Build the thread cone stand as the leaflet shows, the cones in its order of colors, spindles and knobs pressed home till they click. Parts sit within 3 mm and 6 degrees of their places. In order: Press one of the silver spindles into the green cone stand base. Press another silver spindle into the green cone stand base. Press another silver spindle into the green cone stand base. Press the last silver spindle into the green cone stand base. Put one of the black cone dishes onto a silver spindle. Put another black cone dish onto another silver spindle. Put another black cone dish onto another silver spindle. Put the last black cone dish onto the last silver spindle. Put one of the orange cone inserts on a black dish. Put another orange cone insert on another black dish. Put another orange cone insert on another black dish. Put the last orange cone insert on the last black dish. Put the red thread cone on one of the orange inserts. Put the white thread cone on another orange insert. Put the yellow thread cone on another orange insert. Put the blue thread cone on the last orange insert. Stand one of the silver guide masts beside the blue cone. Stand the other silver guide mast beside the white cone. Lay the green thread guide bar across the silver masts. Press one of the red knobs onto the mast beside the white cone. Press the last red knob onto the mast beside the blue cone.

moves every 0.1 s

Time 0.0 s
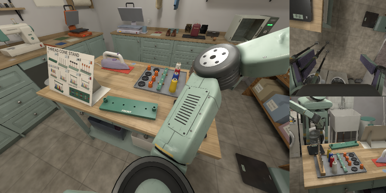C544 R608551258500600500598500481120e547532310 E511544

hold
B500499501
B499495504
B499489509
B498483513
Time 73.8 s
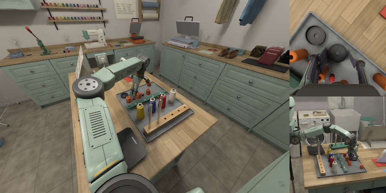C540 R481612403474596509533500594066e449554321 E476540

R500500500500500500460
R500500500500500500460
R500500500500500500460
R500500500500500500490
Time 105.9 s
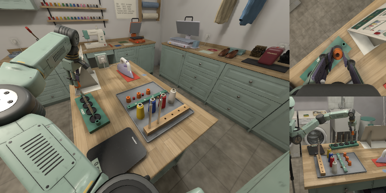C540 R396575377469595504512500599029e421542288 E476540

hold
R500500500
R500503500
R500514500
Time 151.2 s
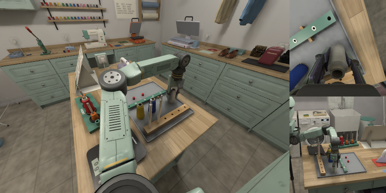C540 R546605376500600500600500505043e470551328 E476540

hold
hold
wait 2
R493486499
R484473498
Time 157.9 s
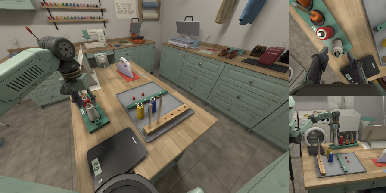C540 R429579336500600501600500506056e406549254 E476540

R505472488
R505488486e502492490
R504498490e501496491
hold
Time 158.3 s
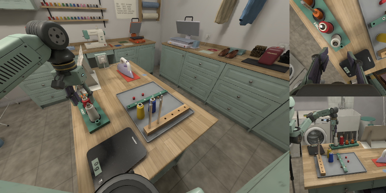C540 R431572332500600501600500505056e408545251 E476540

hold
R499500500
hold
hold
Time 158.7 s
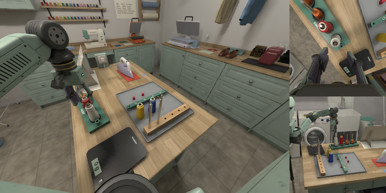C540 R431572332500600500600500505056e408545251 E476540

B500502499
B498508498
B496516496
B494524494
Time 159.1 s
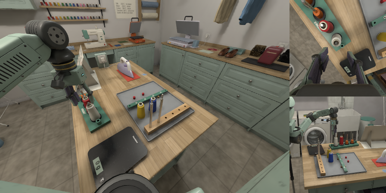C540 R431572331500600500600500505056e407545251 E476540

B492531492
B491536491
B491540490
B491540489
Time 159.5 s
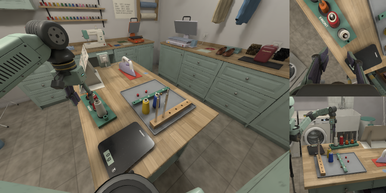C540 R431572331500600500600500505056e406545250 E476540

B491538490
R501500500 B492533491
B493529492
B494522494
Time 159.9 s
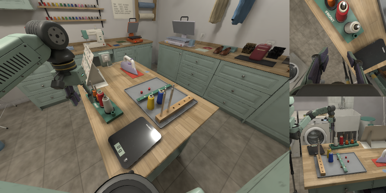C540 R431572331500600500600500505056e408545251 E476540

B496514496
B499506499
B501506498
B502512496
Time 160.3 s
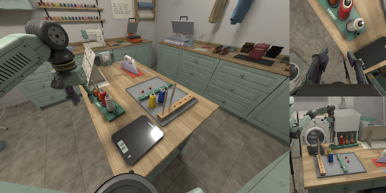C540 R431572331500600500600500505056e407545251 E476540

B503522493
B504530492
B505536490
B506539489
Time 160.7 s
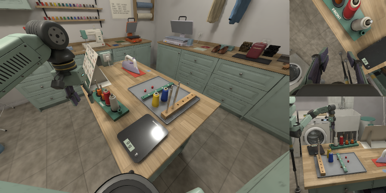C540 R431572331500600500600500505056e408545251 E476540

B506539488
B505536489
B505532490
B504525493
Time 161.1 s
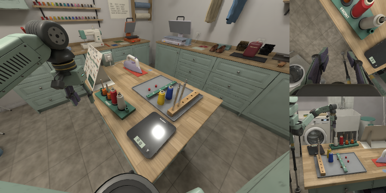C540 R431572331500600500600500505056e408545251 E476540

B503518495
B501509497
B502505498
B505509497
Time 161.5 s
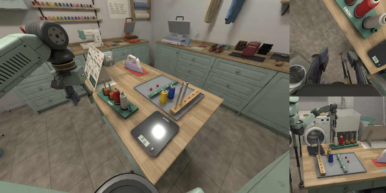C540 R431572331500600500600500505056e408545251 E476540

B511518495
B516527492
B520534490
B522538488
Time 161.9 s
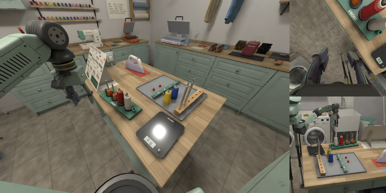C540 R431572331500600500600500505056e407545251 E476540

B522538488
B522536488
B519532490
B515526492
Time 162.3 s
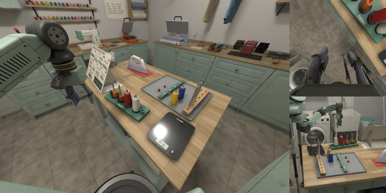C540 R431572331500600500600500505056e408545251 E476540

B511519494
B506510496
hold
hold
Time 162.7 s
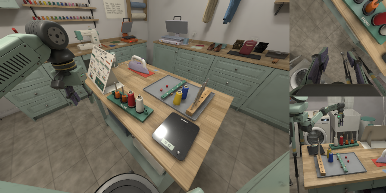C540 R431572331500600500600500505056e408545251 E476540

hold
hold
hold
hold
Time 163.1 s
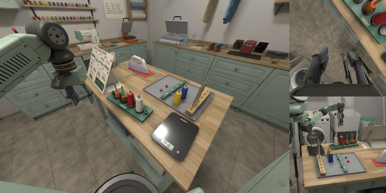C540 R431572331500600500600500505057e408545251 E476540

R515495505500500500506
R532491511500501500500
R550491517500502500500
R560496520500502500500e514483534
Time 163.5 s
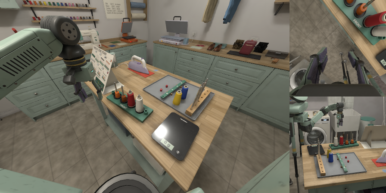C540 R439570334500600500600500505062e410541258 E476540

R566500522500502500500e517482538
R566503522500502500500e520484540
R567504522500502499500e519496549
R567505522500502499500e521502553
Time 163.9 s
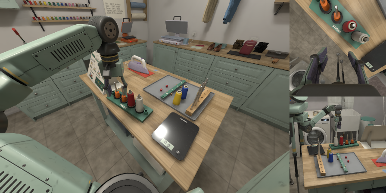C540 R470570344499600500600501501062e418535275 E476540

R567505522e527499552
R566505522501502499500e531504553
R566504522501502499500e535505552
R566505522500502499500
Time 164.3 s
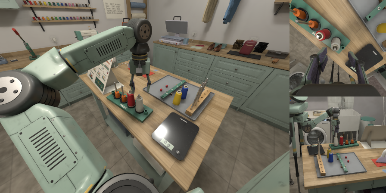C540 R497572353500600500600500499063e431537297 E476540

R568505523
R566506522501501500500e549508544
R566507523e552512542
R566509522501501499500
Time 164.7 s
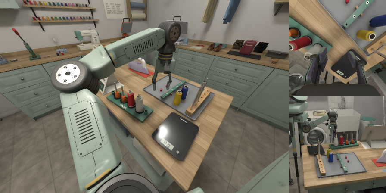C540 R525574361499600499600501497062e452538315 E476540

R566512522
R562515521
R548520517
R531521511
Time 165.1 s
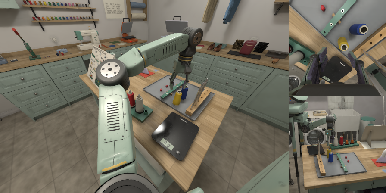C540 R550580369499600499600501496062e474541325 E476540

R515515506
R504505503
hold
hold
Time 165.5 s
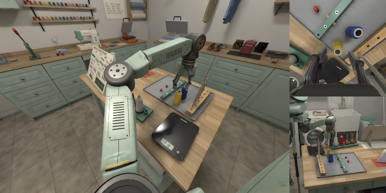C540 R554583370500600500600500497062e478543327 E476540

R499514501
R499528501
R499537500
R500536500
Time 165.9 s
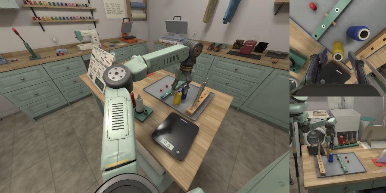C540 R553593370500600500600500497062e475547328 E476540

R500533500
R500528500
R500518500
hold
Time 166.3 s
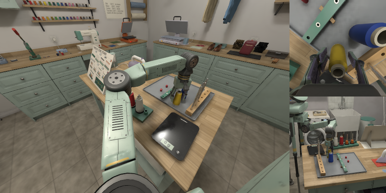C540 R554604370500600500600500496063e474553329 E476540

hold
hold
R500500500500500500460
R500500500500500500460
R500500500500500500460
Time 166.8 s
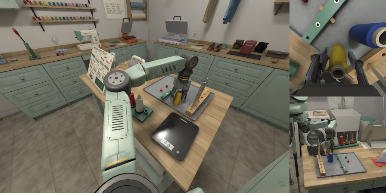C540 R554604371500600500600500497057e473553329 E476540

R500500500500500500460
R500500500500500500460
R500500500500500500460
R500500500500500500490
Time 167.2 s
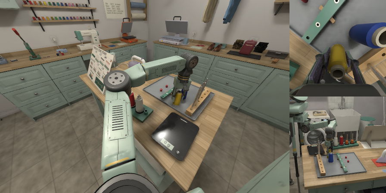C540 R554604371500600500600500497043e473553329 E476540

R500500500500500500490
R500500500500500500490
hold
hold
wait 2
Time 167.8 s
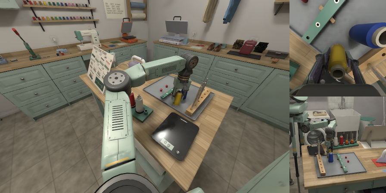C540 R554604371500600500600500497043e473553329 E476540

R494487501
R487473502
R472463505
R459461507
